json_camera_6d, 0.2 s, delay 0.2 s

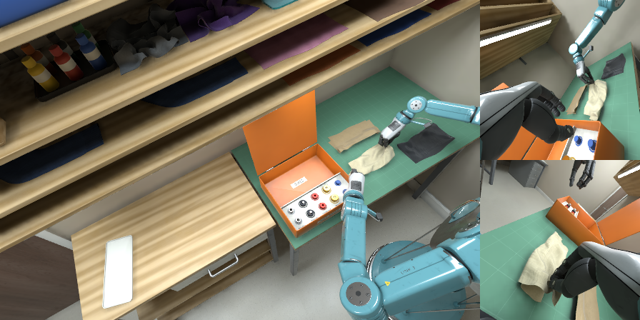R 681 -71 1266, 14 55 82, -90 41 -12, 0, tips 16 36 124, 20 44 123, 7 44 124. L 445 95 1049, 26 14 96, -18 98 -9, 31, tips 15 -24 124, 21 -70 125, 4 -70 125. Base. Camera 1178, -16 -54 -83
{"right": {"position": [0.681, -0.071, 1.266], "rotation": [0.406, 0.725, -0.557, -0.903, 0.413, -0.120], "gripper": 0.000, "thumb": [0.016, 0.036, 0.124], "index": [0.020, 0.044, 0.123], "middle": [0.007, 0.044, 0.124]}, "left": {"position": [0.445, 0.095, 1.049], "rotation": [0.951, 0.144, -0.274, -0.175, 0.980, -0.094], "gripper": 0.031, "thumb": [0.015, -0.024, 0.124], "index": [0.021, -0.070, 0.125], "middle": [0.004, -0.070, 0.125]}, "base": [0.000, 0.000, 0.000]}

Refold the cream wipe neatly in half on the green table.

{"right": {"position": [0.669, -0.084, 1.284], "rotation": [0.408, 0.730, -0.548, -0.901, 0.418, -0.114], "gripper": 0.000, "thumb": [0.017, 0.057, 0.116], "index": [0.019, 0.032, 0.117], "middle": [0.005, 0.039, 0.121]}, "left": {"position": [0.445, 0.095, 1.049], "rotation": [0.951, 0.144, -0.275, -0.175, 0.980, -0.094], "gripper": 0.031, "thumb": [0.015, -0.024, 0.124], "index": [0.021, -0.070, 0.125], "middle": [0.004, -0.070, 0.125]}, "base": [0.000, 0.000, 0.000]}
